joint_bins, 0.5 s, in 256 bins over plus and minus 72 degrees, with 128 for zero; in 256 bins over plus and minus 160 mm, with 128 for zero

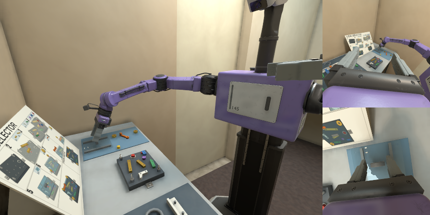R joints 93 68 77 71 -76 -64 -146, 635 -534 52, 46 -9 -88, -19 -98 0, 56. L joints 150 84 53 126 -11 -37 139, 446 145 402, 39 -92 -9, -92 -39 -3, 94. Torso joints 719. Base. Camera 822 230 429, -61 -73 -31, -76 65 -2

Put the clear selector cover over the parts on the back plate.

126 127 126 127 127 132 127 152 128 128 128 128 128 128 128 255 128 128 128 128
